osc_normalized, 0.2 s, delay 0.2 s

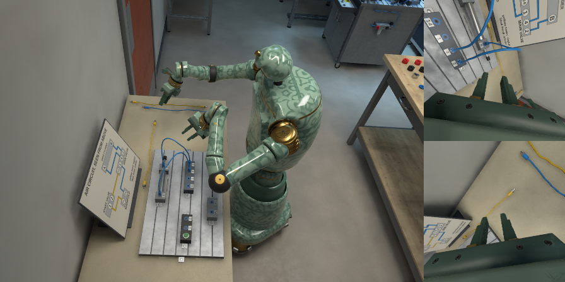R 585 -165 206, 44 11 -89, -51 -78 -35, 28. L 467 86 231, 60 -12 -79, 63 -54 55, 28. Base. Camera 503 1104 1324, -10 -67 -74, -100 6 8

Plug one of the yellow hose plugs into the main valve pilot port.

[0.000, 0.000, 0.000, 0.000, 0.000, 0.000, 0.50, 0.000, 0.000, 0.000, 0.000, 0.000, 0.000, 0.49, 0.045, -0.034, 0.002]
